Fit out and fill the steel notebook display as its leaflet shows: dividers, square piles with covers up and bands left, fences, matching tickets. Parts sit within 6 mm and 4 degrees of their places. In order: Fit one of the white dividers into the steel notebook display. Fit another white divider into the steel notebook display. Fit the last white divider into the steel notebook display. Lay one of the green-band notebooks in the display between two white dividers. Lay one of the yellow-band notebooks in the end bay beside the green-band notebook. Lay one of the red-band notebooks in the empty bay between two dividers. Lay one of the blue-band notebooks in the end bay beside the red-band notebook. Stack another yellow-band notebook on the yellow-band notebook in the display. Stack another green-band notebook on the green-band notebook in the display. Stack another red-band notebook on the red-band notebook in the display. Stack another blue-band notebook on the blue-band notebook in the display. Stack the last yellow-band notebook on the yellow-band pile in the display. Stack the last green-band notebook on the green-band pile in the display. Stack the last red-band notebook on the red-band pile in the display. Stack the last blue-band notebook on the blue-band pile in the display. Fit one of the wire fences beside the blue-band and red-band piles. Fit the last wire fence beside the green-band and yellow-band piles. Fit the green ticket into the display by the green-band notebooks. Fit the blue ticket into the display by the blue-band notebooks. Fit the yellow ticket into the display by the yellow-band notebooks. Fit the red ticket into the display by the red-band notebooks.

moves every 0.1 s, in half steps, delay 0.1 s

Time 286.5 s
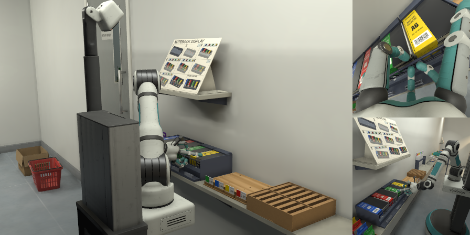C511 R512634703576542550464591478023t500480633i610464632m512516633r489515633l389464631e472531605

hold
R492488494503498495500i504499496
R487478491502498491500
R492478494502500493500
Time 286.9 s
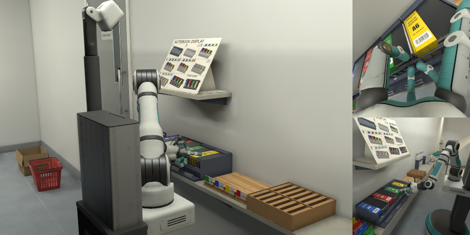C511 R511634703576540551466592479023t500480633i609464632m512516633r489515633l388463630e472530605

R502486499
R506492500
R506496500
R504498501
